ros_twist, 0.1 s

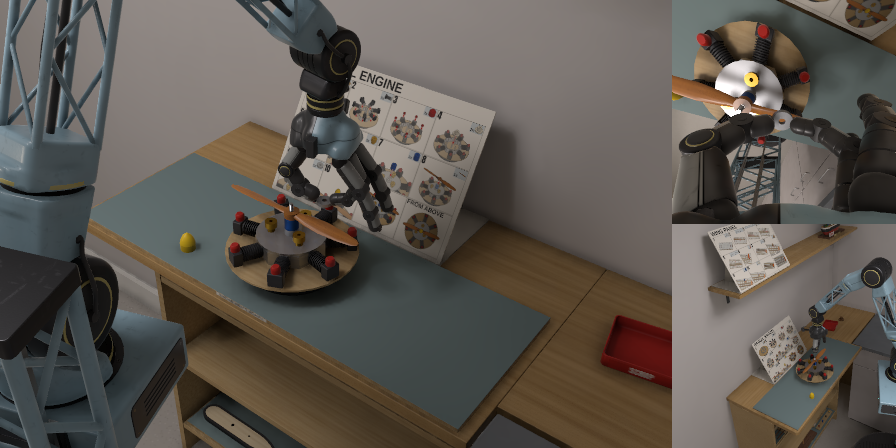R 549 -198 1073, 0 -1 -100, -7 -100 1, 18, tips 0 -24 158, 30 100 174, 0 17 160, -30 100 174. Base. Camera -526 -553 1844, 77 24 -59, 31 -95 1

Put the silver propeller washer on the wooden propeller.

twist: {linear: {x: 0.013, y: 0.162, z: -0.011}, angular: {x: 0.00, y: -0.01, z: 0.90}}
gripper: {position: 0.004}
thumb: {thumb_x: 0.000, thumb_y: 0.000, thumb_z: 0.000}
index: {index_x: 0.000, index_y: 0.000, index_z: 0.000}
middle: {middle_x: 0.000, middle_y: 0.000, middle_z: 0.000}
ring: {ring_x: 0.000, ring_y: 0.000, ring_z: 0.000}
cmd_vel: {linear: {x: 0.000, y: 0.000}, angular: {z: 0.00}}
